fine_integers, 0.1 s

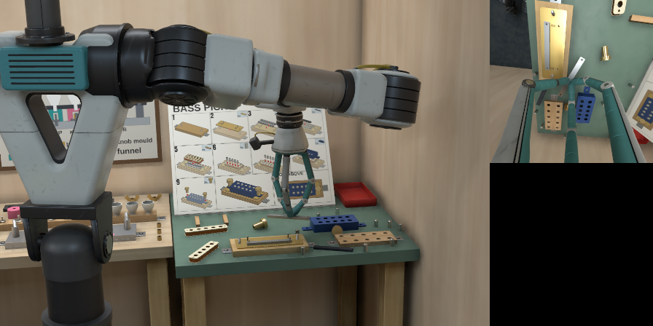R 497 -346 68, 0 -1 -100, 99 -16 0, 1, tips 0 -10 198, 4 3 199, -4 3 199. Base. Camera -1154 -473 653, 95 13 -27, 13 -99 -3
49727,-34564,6761,23922,20264,-98,55,0,-1042,19849,420,285,19913,-353,283,19908,0,0,0

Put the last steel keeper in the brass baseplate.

47048,-31818,6529,21217,23169,-181,1466,0,455,19335,-1555,-905,18988,1626,-918,18910,3,11,0
